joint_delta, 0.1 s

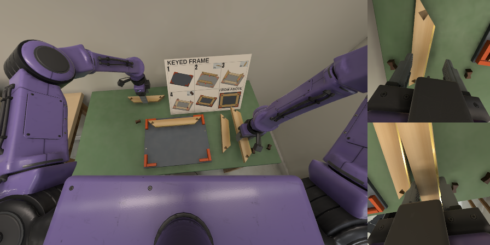R joints 136 19 -4 132 -80 -13 67, 338 -294 69, 1 -1 -100, 6 -100 1, 41. L joints 108 15 25 71 -25 -55 -48, 590 221 68, -1 0 -100, -100 -7 1, 62. Torso joints 833. Base. Head 0 64. Camera 113 1 707, 44 0 -90, 0 -100 0

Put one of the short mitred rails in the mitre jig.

R468429619539329468605490 L473501510442511475477500 T501 B500500500
